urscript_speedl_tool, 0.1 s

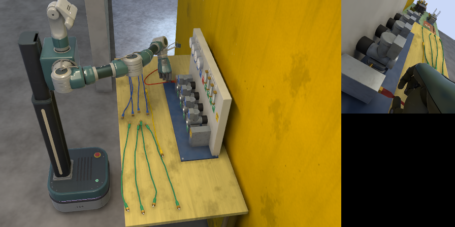R 48 1194 1577, 16 99 3, 15 0 -99, 7, tips 17 31 106, 18 63 108, 6 44 74, -10 41 66, -21 39 59. Base. Camera 1295, 3 68 73, 100 -5 0

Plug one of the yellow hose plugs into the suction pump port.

speedl(in_tool([-0.082, 0.158, -0.038, -0.08, 0.12, 0.45]), a=5)
rq_move(235)
set_thumb([0.000, 0.000, 0.000])
set_index([0.000, 0.000, 0.000])
set_middle([0.000, 0.000, 0.000])
set_ring([0.000, 0.000, 0.000])
set_little([0.000, 0.000, 0.000])
set_base([0.000, 0.000, 0.00])
